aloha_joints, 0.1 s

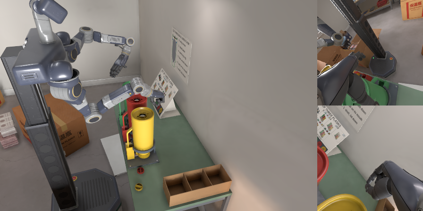R joints -55 35 52 97 -15 -74 -23, 555 -58 1011, 16 0 -99, 94 30 15, 0, tips 16 41 122, 17 54 123, 6 44 72, -10 41 64, -21 39 59. L joints 60 92 -102 68 121 -107 -130, 402 376 1050, -4 7 -100, 77 64 1, 96, tips 15 36 106, 21 -130 107, 4 -131 108, -13 -131 105, -31 -125 84. Torso joints 680. Base. Camera 177 -1103 1779, 28 77 -57, 94 -33 2
[1.039, 1.607, -1.785, 1.185, 2.104, -1.870, -2.262, 1.00, 0.015, 0.036, 0.106, 0.021, -0.130, 0.107, 0.004, -0.131, 0.108, -0.013, -0.131, 0.105, -0.031, -0.125, 0.084, -0.952, 0.610, 0.900, 1.700, -0.258, -1.292, -0.400, 0.00, 0.016, 0.041, 0.122, 0.017, 0.054, 0.123, 0.006, 0.044, 0.072, -0.010, 0.041, 0.064, -0.021, 0.039, 0.059, 0.680, 0.000, 0.000, 0.000]

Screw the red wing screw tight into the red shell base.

[1.041, 1.609, -1.785, 1.185, 2.104, -1.870, -2.263, 1.00, 0.015, 0.036, 0.106, 0.021, -0.130, 0.107, 0.004, -0.131, 0.107, -0.012, -0.130, 0.105, -0.031, -0.125, 0.084, -0.938, 0.478, 0.998, 1.762, -0.121, -1.188, -0.458, 0.07, 0.015, 0.031, 0.124, 0.015, 0.062, 0.125, 0.006, 0.044, 0.074, -0.010, 0.041, 0.066, -0.021, 0.039, 0.059, 0.679, 0.000, 0.000, 0.000]
